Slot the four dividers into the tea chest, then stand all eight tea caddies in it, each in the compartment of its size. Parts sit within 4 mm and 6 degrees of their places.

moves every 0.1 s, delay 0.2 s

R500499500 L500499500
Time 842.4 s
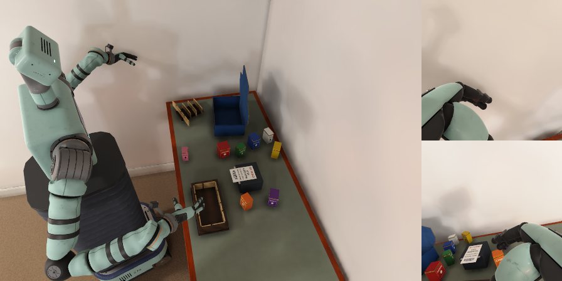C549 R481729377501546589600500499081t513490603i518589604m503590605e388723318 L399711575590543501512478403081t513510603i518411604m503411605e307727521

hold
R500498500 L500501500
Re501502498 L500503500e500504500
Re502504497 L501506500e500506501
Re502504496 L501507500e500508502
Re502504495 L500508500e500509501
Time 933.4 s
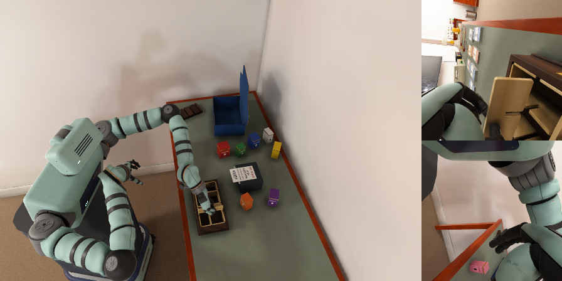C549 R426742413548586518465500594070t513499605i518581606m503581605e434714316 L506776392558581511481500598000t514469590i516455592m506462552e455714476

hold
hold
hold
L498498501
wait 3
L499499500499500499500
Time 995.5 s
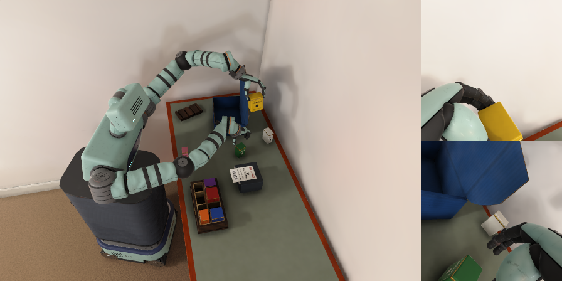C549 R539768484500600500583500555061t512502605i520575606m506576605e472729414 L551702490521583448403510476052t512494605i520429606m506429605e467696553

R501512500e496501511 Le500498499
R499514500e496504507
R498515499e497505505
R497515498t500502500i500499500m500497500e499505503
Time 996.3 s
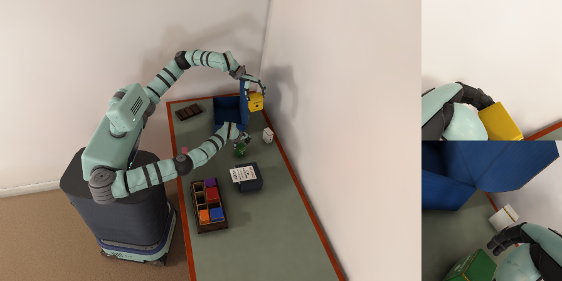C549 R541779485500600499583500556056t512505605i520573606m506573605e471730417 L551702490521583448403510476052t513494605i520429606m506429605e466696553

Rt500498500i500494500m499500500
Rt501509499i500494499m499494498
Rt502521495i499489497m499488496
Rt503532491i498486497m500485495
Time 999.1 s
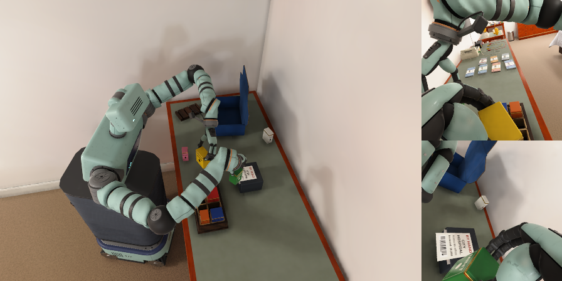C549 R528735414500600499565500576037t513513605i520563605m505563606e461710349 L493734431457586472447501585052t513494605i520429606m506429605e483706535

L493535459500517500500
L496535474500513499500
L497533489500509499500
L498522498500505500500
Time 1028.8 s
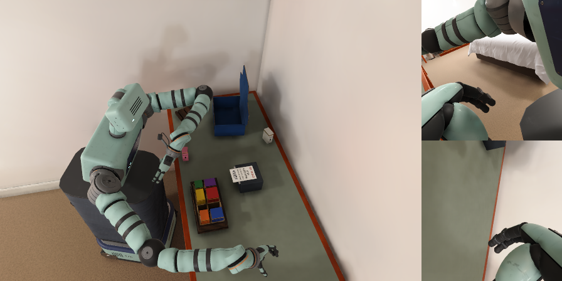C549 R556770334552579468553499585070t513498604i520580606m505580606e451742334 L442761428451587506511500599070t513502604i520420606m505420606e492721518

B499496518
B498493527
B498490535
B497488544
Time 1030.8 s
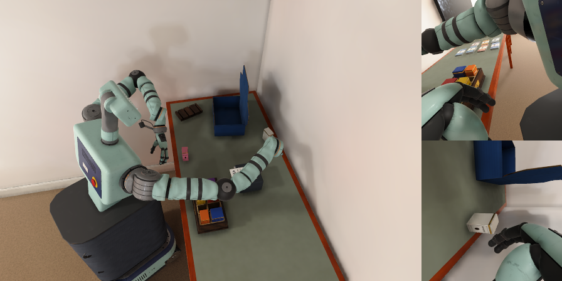C549 R584770477558579519470499595070t513498604i520580606m505580606e514742395 L438761452464587466432500573070t513502604i520420606m505420606e405721548

B497489539
B498492531
B499494522
B499497513
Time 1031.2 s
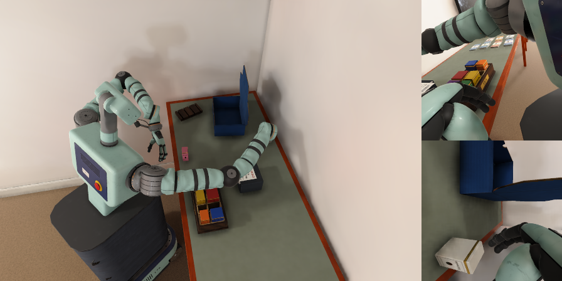C549 R577770501555579527457499590070t513498604i520580606m505580606e519742411 L435761455469587462422500563070t513502604i520420606m505420606e388721545

hold
hold
hold
hold
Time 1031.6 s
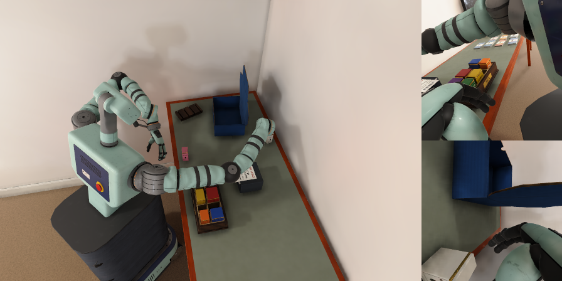C549 R574770506554579529454499589070t513498604i520580606m505580606e520742416 L435761456470587461420500560070t513502604i520420606m505420606e383721544

R498502501
R497507503500500499500
R500512505
R503514506
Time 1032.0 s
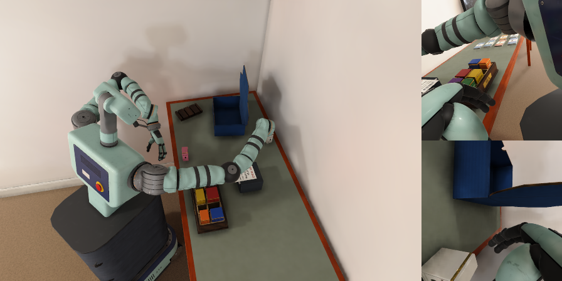C549 R574771506554579529454499589070t513498604i520580606m505580606e520742416 L435761456470587461420500560070t513502604i520420606m505420606e383721544

R505513505500500499500
R506511504
R506510504
R506509503t500505501i500499500m500498500
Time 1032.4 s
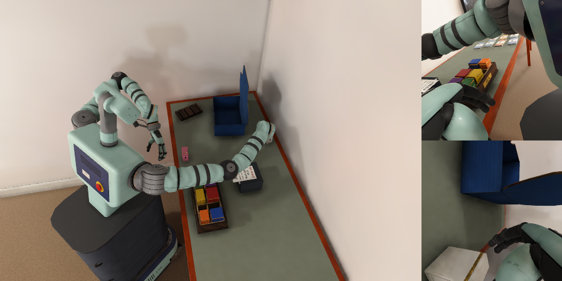C549 R577778509555579529454500589070t513498604i520580606m505580606e518745420 L435761456470587461420500560070t513502604i520420606m505420606e383721544

R504506502t500510501i500493500m500492500
R501503501t500513500i500489500m500489500
R499501500i500490500m500488500
R498498499t500502500i500492500m500495500
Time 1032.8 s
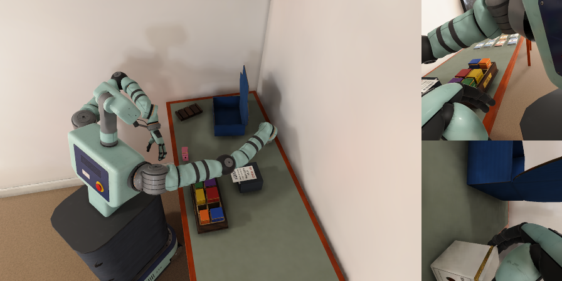C549 R580782511554579529454500589059t513504605i520576606m505576606e516745428 L435761456470587461420500560070t513502604i520420606m505420606e383721544

Rt500503500i500499500m500498499
Rt501517498i500495499m500493498
Rt502530494i499490499m500488497
Rt502532492i499486498m500486496
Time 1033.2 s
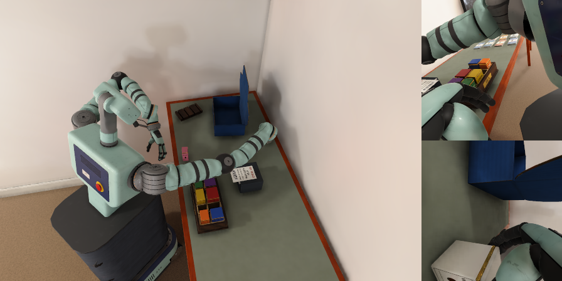C549 R580783511555579529454500589050t513508605i520570606m505570605e515745429 L435761456470587461420500560070t513502604i520420606m505420606e383721544

Rt502532492i499483498m500483496
Rt502531492
R497497498t501529493i499485498
R496497498t501526494i499487498m499485497
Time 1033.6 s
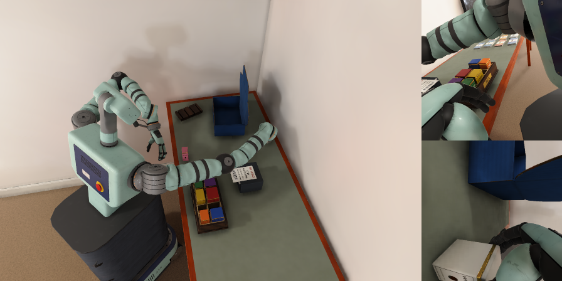C549 R580783511555579529454500589046t513511605i520570605m506570605e515745429 L435761456470587461420500560070t513502604i520420606m505420606e383721544

Rt501523496i499489499m499487498
Rt501520497i499490499m499489498
Rt501519497i499491499m500490498
Rt501517497i499492499
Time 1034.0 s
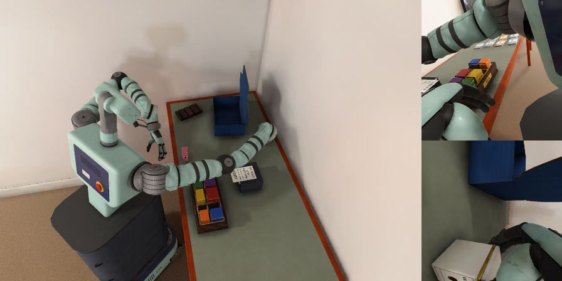C549 R580783511555579529454500589047t513510605i520569605m505569605e515745428 L435761456470587461420500560070t513502604i520420606m505420606e383721544

R497493498
R497484498t501520497i499491499m499489498
R497476499t502524496i499489499m499488497
R497471499t502525495m499487497
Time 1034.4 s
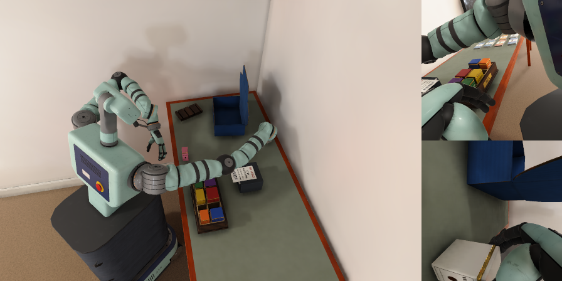C549 R580781510555579528454500589047t513509604i520569605m506569605e516745428 L435761456470587461420500560070t513502604i520420606m505420606e383721544

R497475499
R498487499
R498495499
hold
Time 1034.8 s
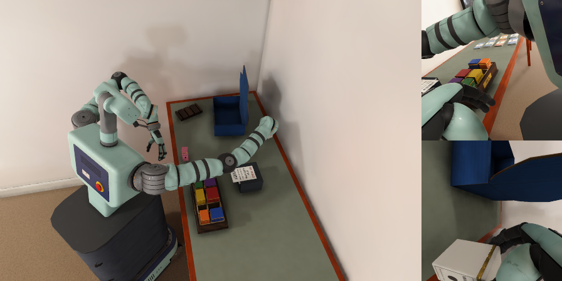C549 R580771510555579529454500589047t513510604i520569605m505569605e517740427 L435761456470587461420500560070t513502604i520420606m505420606e383721544

Rt501523496m500488498
hold
Rt500521497i499490499m500489498
Rt500520497 B498501494
Ri499491499 B496504483
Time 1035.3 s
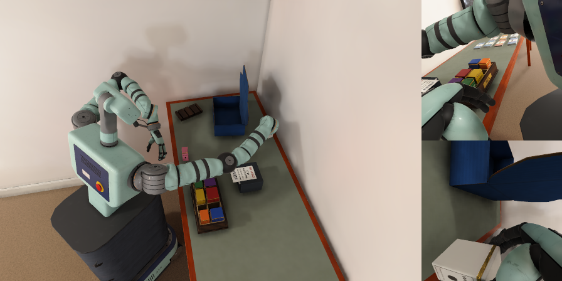C549 R580771510555579529454500589047t514510604i520569605m505569605e517740427 L435761456470587461420500560070t513502604i520420606m505420606e383721544

B493507471
Rt500522496i500490499 B490509460
B487511450
Rt501523496i499489499m500488497 B485514441
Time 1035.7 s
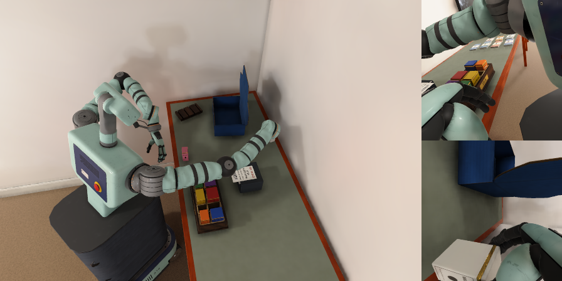C549 R582772500556579526458500591047t513509604i520569605m505569605e515740420 L435761453468587462423500564070t513502604i520420606m505420606e387721544

B484516435
B483517429
B482517426
R497498500 B481517426
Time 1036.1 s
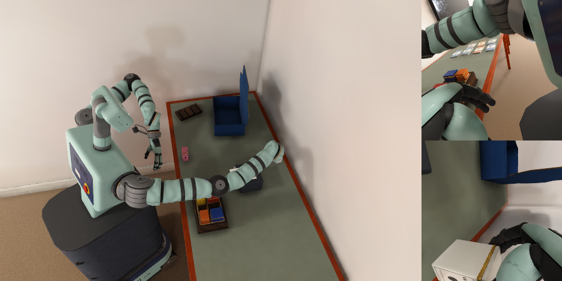C549 R586771463560579516475500597047t513510604i520569605m505569605e505740395 L432761442462587469436500577070t513502604i520420606m505420606e401721540

B482517427
B483517429
B484516434
B485514441
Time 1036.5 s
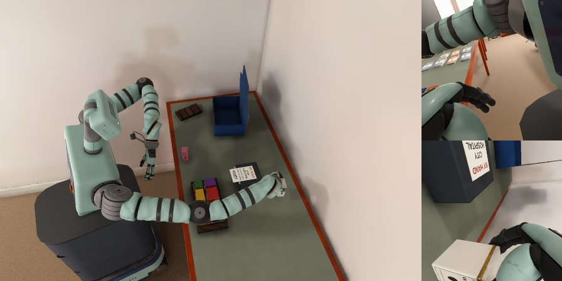C549 R580771414562579502498500600047t513510604i520569605m505569605e487740367 L426761429456587478455500589070t513502604i520420606m505420606e419721531

B487512449
B490509459
B493507471
B495504482
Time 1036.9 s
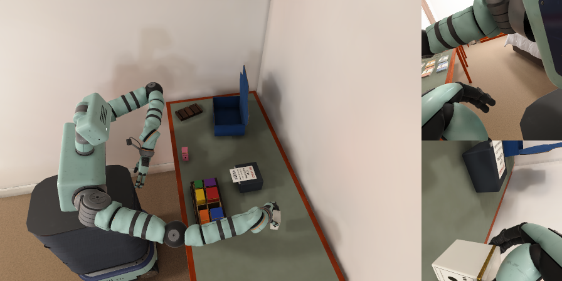C549 R567771377561579490516500599047t513510604i520569605m505569605e467740348 L419761420452587487473500596070t513502604i520420606m505420606e431721522

hold
hold
hold
hold
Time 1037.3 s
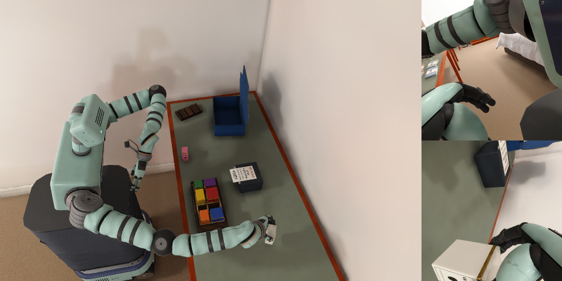C549 R562771365560579486522500597047t513510604i520569605m505569605e460740342 L416761418452587490479500598070t513502604i520420606m505420606e434721518

hold
R496496501 L499499502t500499500
R495492502500503500500 L503499506500500499500t500495500i500504500m500505500
R493485504500506500500 L508500512500501497500
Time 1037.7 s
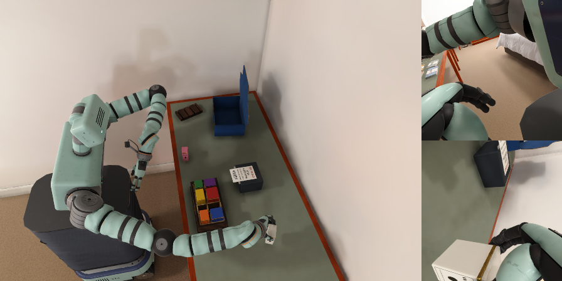C549 R562771365560579486522500597047t513510604i520569605m505569605e460740342 L416761418452587490479500598070t513502604i520420606m505420606e434721518

R489474507500510500500 L515501522501502495500t500495500i500504500
R485466510500514500500 L522502530502502493500t500496500i500504500m500504500
R480464513500516500500 L526502535502502491500i499500500m500501500
R476466515500517500500 L528502537502503491500t500488500i499504500m500506499
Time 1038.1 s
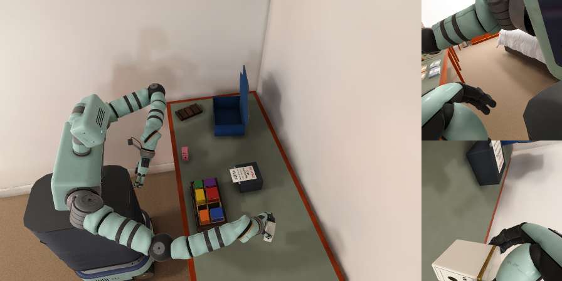C549 R560766366558579481531500595047t513510604i520569605m505569605e458739337 L421762423455589491480500598061t513497604i520423606m505424606e431722523

R472473517500518500500 L528503537502503491500t500498500i500499500m500501500
R468480520501518500500 L528503537502502491500t500492500i500505500m500505500
R465487521501518500500 L528503537502502491500t499505500i500501500m500498500
R464491522501518500500 L529502537502503491500
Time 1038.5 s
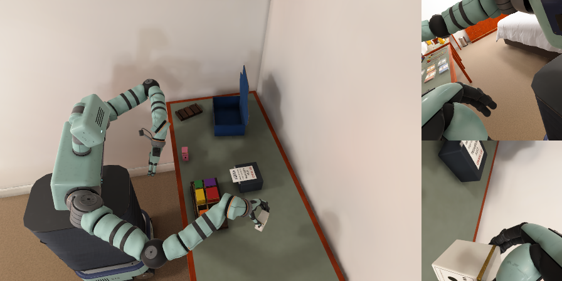C549 R550752372552578465555501584047t513510604i520569605m505569605e455731329 L434764439467594494484500599050t513490605i520426606m505428605e423723534

R463495522501518501500 L529502537501503491500
R463498523500518501500 L528503537501503490500
R463500523500518501500 L528503537502502490500t500501500
R463502523500518501500 L528503536502502491500
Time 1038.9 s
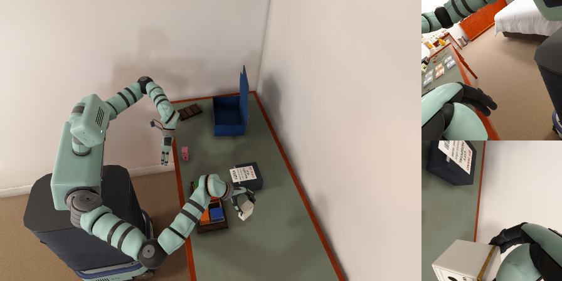C549 R534748381541578453575499566047t513510604i520569605m505569605e454728329 L447765456480598497487501599054t512494605i520428606m505427605e415725541

R464504522500518501500 L528502535501502491500e493502505
R465508521500518501500 L525502532501502492500
R468514519500517502500 L518501524501502494500
R472518517500516502500 L511500515501501496500
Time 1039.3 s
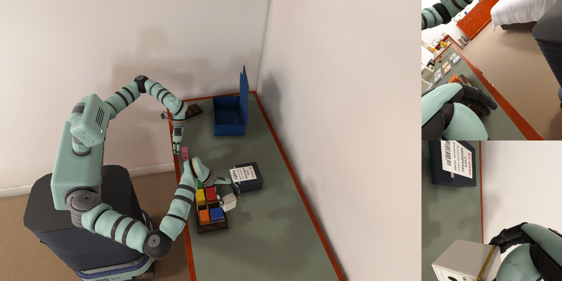C549 R518750390527578444590499543047t513510604i520569605m505569605e458725336 L461767472493600499491501600055t512495605i520428606m505426605e410726545

R480515512500512501500 L505500506
R488510506500508500500
R494504502 L499498499500500499500
R497500500
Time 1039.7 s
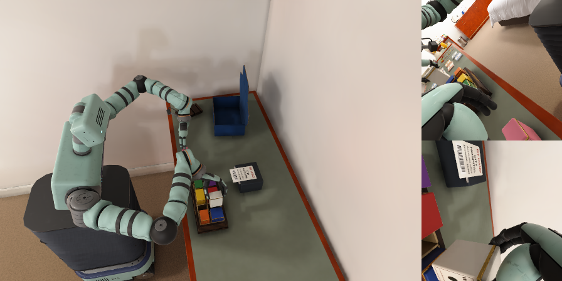C549 R506757397514578439598500521047t513510604i520569605m505569605e462723346 L467768480499600500493500600055t512495605i520428606m505426605e409727546

hold
hold
hold
hold
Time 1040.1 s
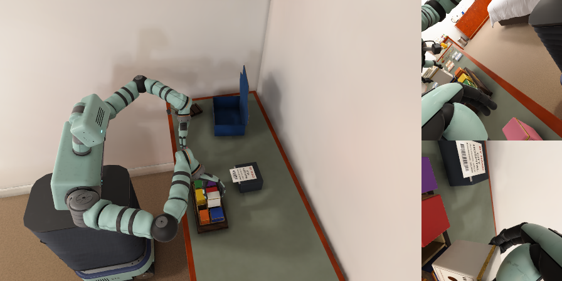C549 R504759398511578439598500518047t513510604i520569605m505569605e462722347 L467768480500600500493500600055t512495605i520428606m505426605e408727546

R499499499 L499498498
R500499498
R500499498
L499499499
hold
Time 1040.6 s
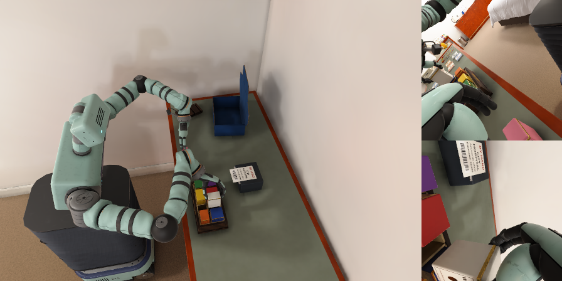C549 R505759398511578439598500518047t513510604i520569605m505569605e462722347 L467768480500600500493500600055t512495605i520428606m505426605e409727546

hold
L500503498501499500500
L501509497
L501513498
L500514499500499500500
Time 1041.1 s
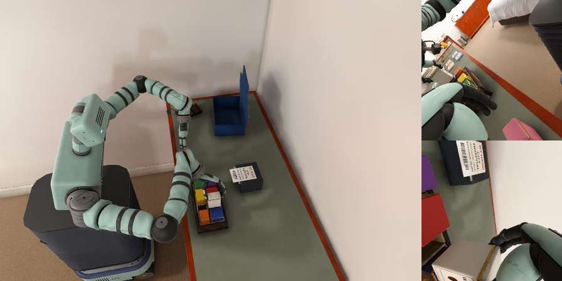C549 R505759398511578439598500518047t513510604i520569605m505569605e462722347 L467769480500600500492500600055t512495605i520428606m505426605e409728546

L499515500
L499514500t500498500i500501500m500503500
L499511499t500493500i500507500m500508500
L499507499t500489500i500510500m500512500
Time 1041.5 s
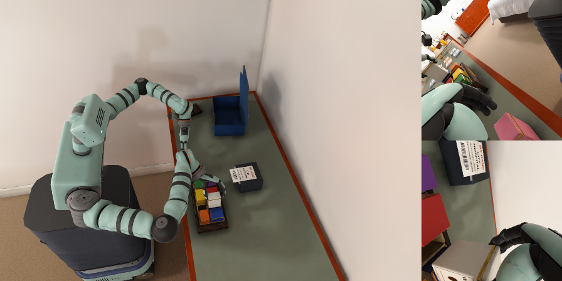C549 R505759398511578439598500518047t513510604i520569605m505569605e462722347 L467776479500600500491500600055t512495605i520428606m505426605e409731546

Lt500489500i500511500m500512500
Lt500491500i500505500m500505500
Rt503523496i500490499 Lt500501500i500503500m501500500
Lt501490498i500506499m500505498
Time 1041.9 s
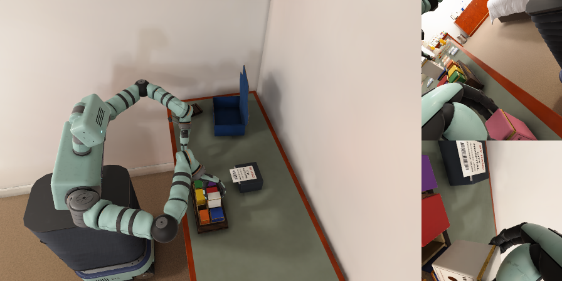C549 R505759397511578439598500518047t513510604i520569605m505569605e462722347 L468780479500600500491500600036t512486605i520437606m505437605e409733546

Lt502478494i499512497m500511496
Lt503469490i498515496m499515495
R499498501 Lt503471490m499514495
R500494504501499500500 L499492500t503470490i498517495m499516495
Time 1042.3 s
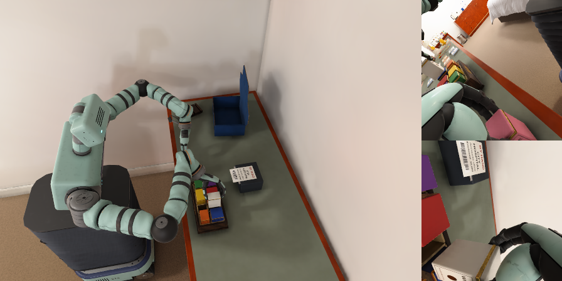C549 R505759397511578439598500518047t514509605i520569605m506569605e462722347 L467780479500600500491500600033t513484605i520439606m505439605e409733546

R501491506501498500500 L499486500t503472491
R501498504501498499500t500523496m499489498 L499485499t502474492i499516496m500514496
R499506501 L499485499t502475493i500514497m500512496
R499505499 L499490499t502478494i500512497m500511497
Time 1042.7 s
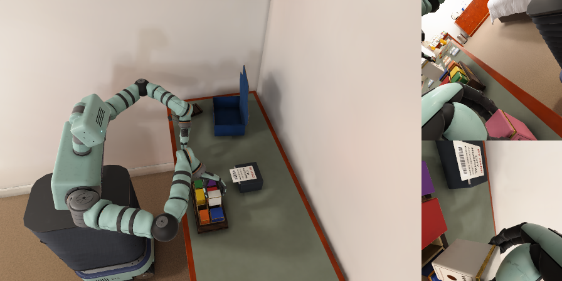C549 R505757399512579440598500520047t514509605i520569605m506569605e462722348 L468777479500600500491500600031t513483605i519439605m505440605e409732546

Lt501480495i499511498m500510497
Lt501482496i499510498m500509497
R498498500 Lt501483496i499509498
Lt501485497m499508498
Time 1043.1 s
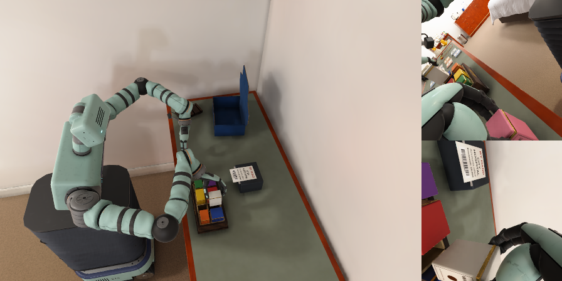C549 R506760400513579440598499521047t514509604i520569605m505569605e462724348 L468774479500600500491500600032t513484605i520439606m505439605e409730546

R499500500499500501500
R499503500499500502500 Lt501482496m499509497
R499510500 Lt502480495i499510498
R499516499 Lm500510497
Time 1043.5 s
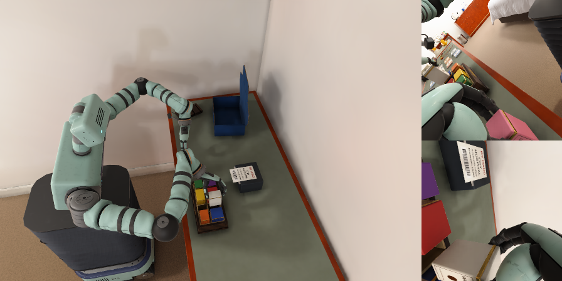C549 R506760400512579440598500521047t514509604i520569605m505569605e462724348 L467774479500600500491500600032t513485605i520439605m505440605e409730546

R499516499 Lt502479495
R498513500 Li498511498
R498510500
R498507499
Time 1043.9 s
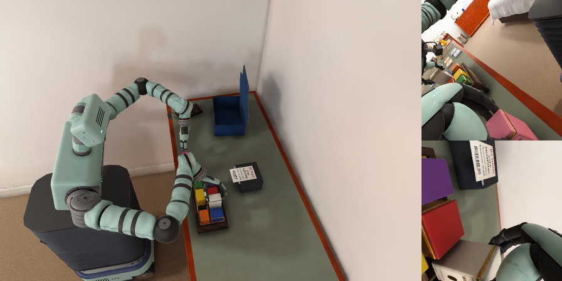C549 R506767400512579439598501520047t514509604i520569605m505569605e463728348 L468774479500600500491500600032t513484605i521439606m506440605e409730546

R498506499t499523496 Lt502480495
R499504499
R499501500
R499499500 Lt501481495i499510497m499509497
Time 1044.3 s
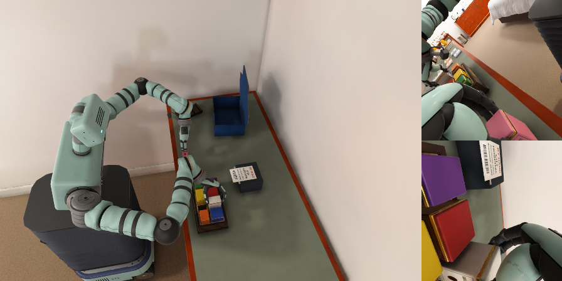C549 R506771400512579439598501521047t513510604i520569605m505569605e463730348 L467774479500600500491500600032t513484605i520439606m506440605e409730546

hold
Lt501481496
R498499499 Lt502478495i499511498m500510497
R499503499 Lt502476493i499512497m500511496
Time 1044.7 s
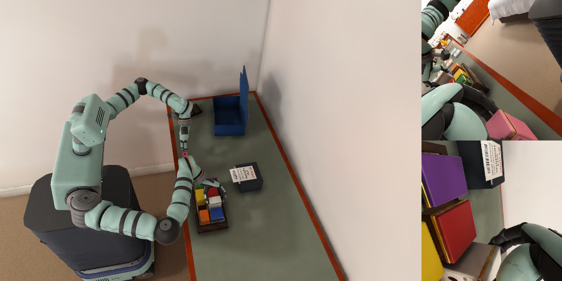C549 R506771400512579439598501521047t512510604i520569605m505569605e463731348 L467774479500600500491500600032t513485604i520440605m505440605e409730546

R499508499t502522496
R499511500500501499500 Lt502477494
R499511500
R500510499500501499500
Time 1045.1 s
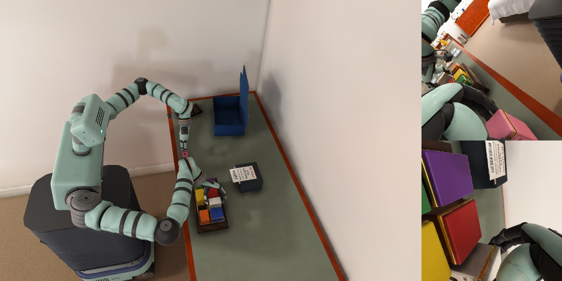C549 R506774400512579439598501520047t512510604i520569605m505569605e462732348 L467774479500600500491500600032t513484604i520440605m505440605e409730546

R500508499
R500506499500501499500 Lt502478495i499511498m500510497
R500504499t501517498i499493500m500492499
R500502499t500506500i500498500m500497500 Lt501479495i499510498
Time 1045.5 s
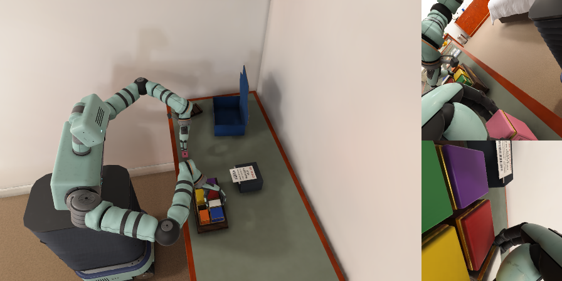C549 R506779400512578439598500519047t512509604i520569605m505569605e463735349 L467774479500600500491500600032t513484604i520440605m505440605e409730546

Rt501500500i500501500m500501500
Rt500499500i500502500m500502500 Lt501481495m499509497
Ri500503500m500503500 Lt502481496
Rt500499500i500503500m500503500 Lt502482496i499509498
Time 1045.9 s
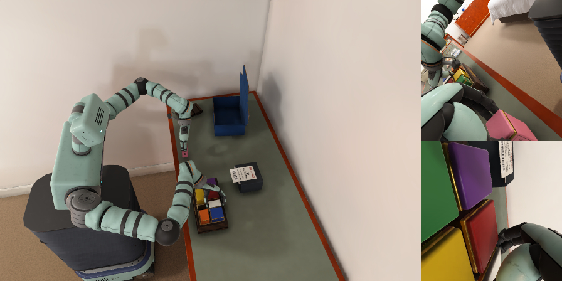C549 R506780400512578439598499518050t512506604i520569605m505569606e462736349 L467774479500600500491500600032t512484605i520440606m506440605e409730546

Rt501496500i500506500m500506500 Lt502481496i499510498
Rt501495500
Rt501497500 Lt501480495
Rt500499500
